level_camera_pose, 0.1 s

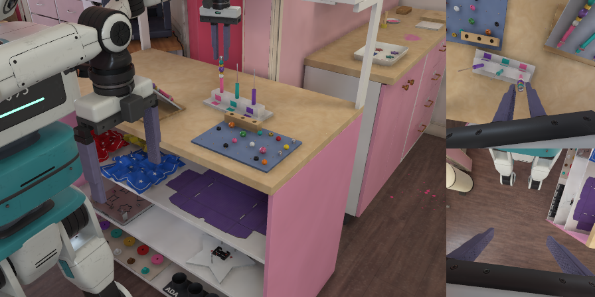R -174 430 613, 0 100 0, 55 0 84, 128. L -13 485 1397, 0 100 0, -94 0 33, 25. Base. Camera 665, -1 52 85, 100 1 0
R456607403500600500555500584128 L497621599500600500406500533025 B500500500

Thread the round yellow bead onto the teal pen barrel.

hold
